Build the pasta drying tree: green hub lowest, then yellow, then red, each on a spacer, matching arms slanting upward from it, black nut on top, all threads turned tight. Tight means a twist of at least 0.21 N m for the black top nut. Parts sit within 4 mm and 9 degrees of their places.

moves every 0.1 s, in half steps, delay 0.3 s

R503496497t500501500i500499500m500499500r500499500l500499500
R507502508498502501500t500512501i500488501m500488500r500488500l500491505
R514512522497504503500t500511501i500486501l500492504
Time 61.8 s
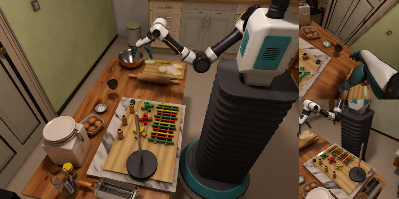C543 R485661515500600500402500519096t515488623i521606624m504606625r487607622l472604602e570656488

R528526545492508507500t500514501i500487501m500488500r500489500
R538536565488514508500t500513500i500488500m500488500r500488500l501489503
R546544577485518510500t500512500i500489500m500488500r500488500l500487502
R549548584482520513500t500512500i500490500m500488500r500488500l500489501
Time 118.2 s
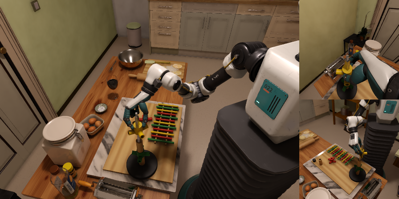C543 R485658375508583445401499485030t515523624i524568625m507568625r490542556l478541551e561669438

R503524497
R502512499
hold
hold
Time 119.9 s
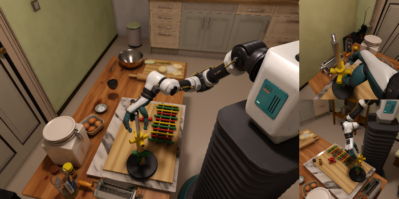C543 R484669384508582444401500485050t515514625i524579626m507579625r490541561l478540555e567661457

R472554590499500496500
R474552592
R476550595500500497500
R480546596
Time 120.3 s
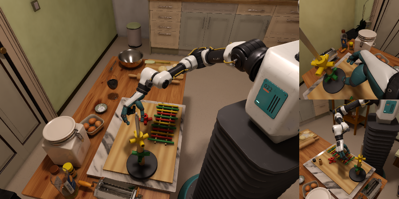C543 R479679402514581443402504482050t515514624i524579626m507579625r490540565l478539559e565638477

R482544598499502498500
R482542598
R485540598500504500500
R485538598501504502500
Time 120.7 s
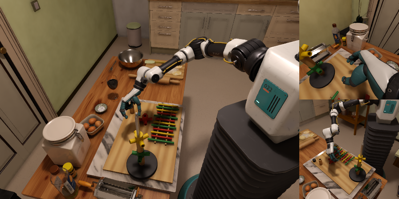C543 R474690422515580443402506482050t515514624i524579626m507579625r490541566l478539559e564628481

R486538600503506503500
R486538597501506504500
R488538590502508506500
R490536577504508507500
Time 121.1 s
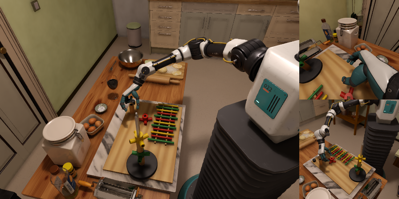C543 R470699443514580442401506485050t515514624i524579626m507579625r490541566l478539559e562630480

R495530555504506507500
R498522534502504506500
R500510516
R501502504
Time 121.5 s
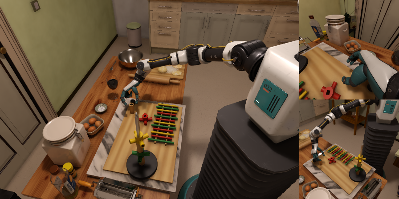C543 R467707463507581442400502490050t515514624i524579626m507579625r490541566l478539559e558636474

R502496499502502499500
hold
hold
R502496499
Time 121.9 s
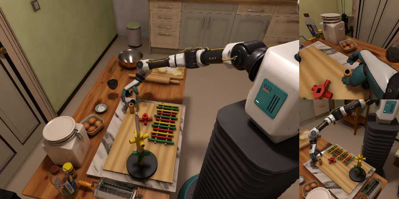C543 R466711468504582442400499492050t515514624i524579626m507579625r490541566l478539559e556639472

hold
hold
hold
hold
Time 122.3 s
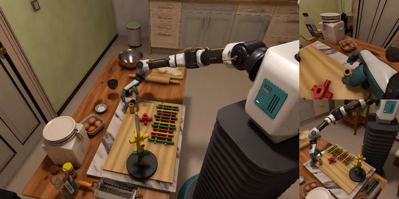C543 R466711468504582443400500493050t515514624i524579626m507579625r490541566l478539559e556639472

hold
R503494495
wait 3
R502510499t500503500i500498500m500498500
R502524499498500501500t500508499i500496499m499496499r500500498l501500498
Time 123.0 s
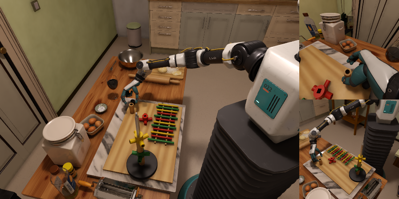C543 R466711467504582443400500493050t515514624i524579626m507579625r490541566l478539559e556639472

R503532497t500503500i500498500m500498500r500499500l501500500
R503532497t499500500r500500501l500500501
R503524495
R503516495
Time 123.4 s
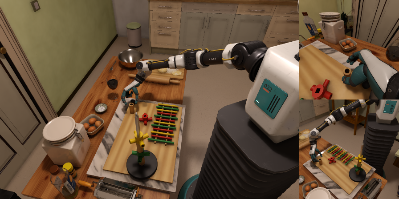C543 R466714468504582442400500493046t516517624i524578625m506577625r490541565l479539559e554641469

Rt500499500
R505498496
hold
hold
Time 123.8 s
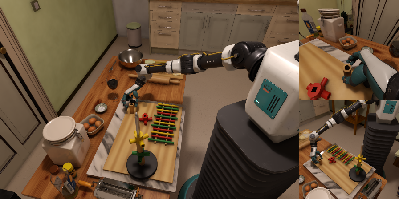C543 R466720468504581442400499493045t515517624i524577626m507577625r490540566l478539560e550644464

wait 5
Rt500505500i500494500m500495500
hold
Rt500505500i500494500m500495500
Rt500504500i500494500m500495500
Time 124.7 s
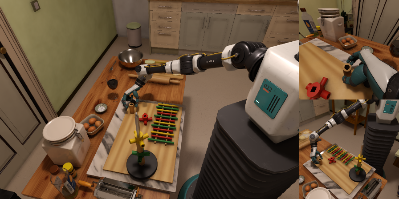C543 R466720468504581442400499493045t515517624i524577626m507577625r490540566l478539560e549644464

Rt500504500i500494500m500495500
Rt500504500i500494500m500495500
Rt500504500i500494500m500495500
Rt500504500i500494500m500495500
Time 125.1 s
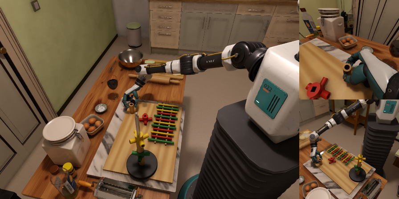C543 R466720468504581442400499493032t515523624i524569626m507570625r490540566l478539560e549644464

Rt500499500i500499500m500495500
Rm500497500
R505494496t500507499i499495499m500499499r500500499l500500499
Rt501512497i499493498m499498498r500500497l501500497
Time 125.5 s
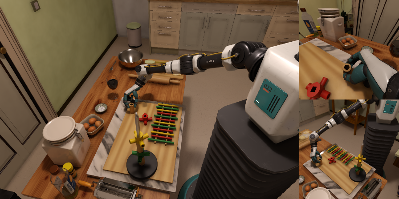C543 R466720468504581442400499493024t515525625i524564626m507564626r490540566l478539560e549644464

R505490496t501510498i499495499m500499499
R505484496i499494498m500498499r500500497l501500497
R505480496r500500497l500500498
R502480496i499493498r500500497l500500498
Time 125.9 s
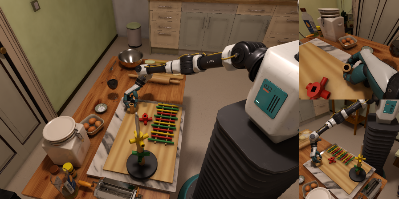C543 R466720468504581442400500493022t514526624i524563626m506563625r490540564l479539558e549644464

R503484497r500500497l500500498
Rl500501498
Rr500501498
Rt502509498l500501499
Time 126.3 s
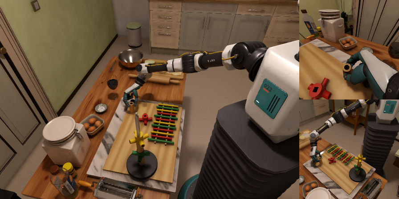C543 R466717468504581442400499493022t514526624i524563626m506563625r490540561l479539555e552643466

Rl500501499
R503492495r499501498l500501499
R502474490502496499500i499493498l500501499
R500454482503492497500
R498434462503486495500t501510498r500501499l500500499
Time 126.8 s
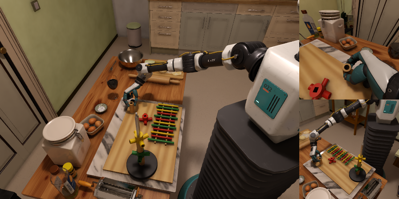C543 R466717468504581442400499493022t515526624i524563626m507563625r490541559l478541553e553643467

R497422439502482493500i498492498m500497500
R497414423502482493500t502510498
R499414416502484496500r500501499
R500412415502484496500
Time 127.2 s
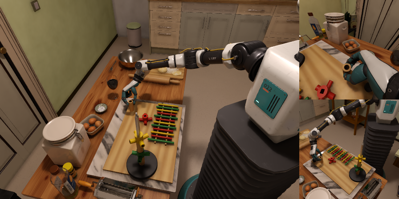C543 R465708462510582444401502485022t515526624i525563626m507563625r490542557l478542552e555639471

R502412416502486496500
R503410418500488497500
R506410418500488497500
R507410420500488497500
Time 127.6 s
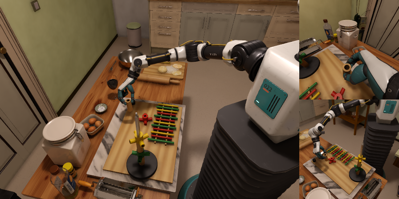C543 R465690446520583447404506474022t515526624i524563626m507562625r490543556l478542551e557631477

R510408420499490498500
R513406423499492498500
R517406425500492500500
R518406426498494501500
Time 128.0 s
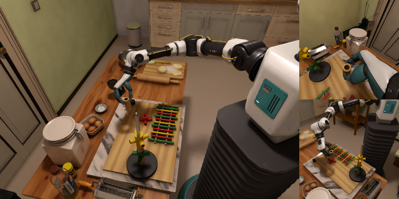C543 R466672429526582450406508466022t515526624i524563626m507562625r490543556l478542551e556624479

R521406426498494501500
R524406427498494501500
R525408428498496501500
R526408427497498503500
